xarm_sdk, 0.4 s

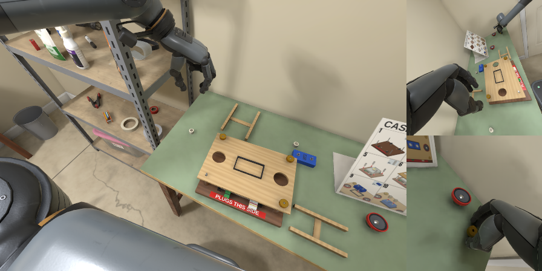R 274 -690 836, -1 0 -100, 17 -99 0, 38, tips 16 20 123, 26 75 124, 6 75 125, -13 40 66. L 469 180 1198, 0 0 -100, -34 94 0, 32, tips 17 -22 123, 26 -71 125, 6 -71 125, -13 -40 66. Base. Camera 119 27 1494, 57 20 -80, 34 -94 0
right.set_servo_cartesian([273.6, -689.5, 836.1, 179.8, 0.8, 9.6])
right.set_gripper_position(340)
right.move_thumb(15.9, 19.6, 123.4)
right.move_index(26.1, 74.6, 124.5)
right.move_middle(5.6, 74.5, 124.6)
right.move_ring(-13.1, 39.8, 66.2)
left.set_servo_cartesian([468.7, 179.5, 1197.7, 179.9, -0.2, -160.2])
left.set_gripper_position(286)
left.move_thumb(17.1, -22.2, 123.3)
left.move_index(25.7, -71.2, 124.7)
left.move_middle(5.6, -71.0, 124.6)
left.move_ring(-13.1, -39.9, 66.3)
base.move(0.0, 0.0, 0.0)

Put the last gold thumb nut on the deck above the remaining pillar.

right.set_servo_cartesian([273.5, -686.0, 838.1, 180.0, 1.0, 9.5])
right.set_gripper_position(237)
right.move_thumb(17.0, 25.2, 123.5)
right.move_index(25.9, 68.2, 124.6)
right.move_middle(5.6, 66.1, 124.6)
right.move_ring(-13.2, 39.9, 66.0)
left.set_servo_cartesian([469.5, 177.8, 1197.9, 179.8, -0.2, -160.2])
left.set_gripper_position(285)
left.move_thumb(16.8, -21.7, 123.3)
left.move_index(25.8, -71.1, 124.7)
left.move_middle(5.6, -71.2, 124.3)
left.move_ring(-13.2, -40.0, 66.1)
base.move(0.1, 0.0, 0.0)
